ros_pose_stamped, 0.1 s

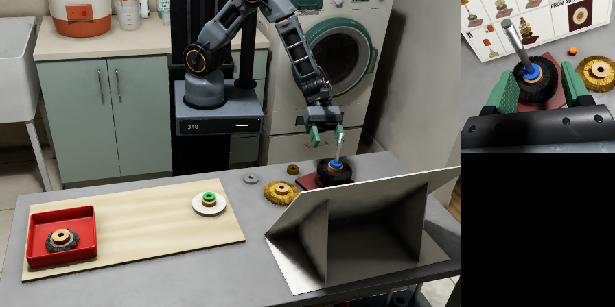R 475 318 142, 91 1 -42, 1 -100 0, 60. Camera 1489 -114 814, -82 12 -57, 12 99 4
pose: {position: {x: 0.4747, y: 0.3176, z: 0.1423}, orientation: {x: -0.844, y: -0.004, z: -0.537, w: 0.001}}
gripper: {position: 0.0596}

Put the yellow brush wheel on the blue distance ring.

pose: {position: {x: 0.4708, y: 0.2674, z: 0.1409}, orientation: {x: -0.845, y: 0.016, z: -0.535, w: -0.017}}
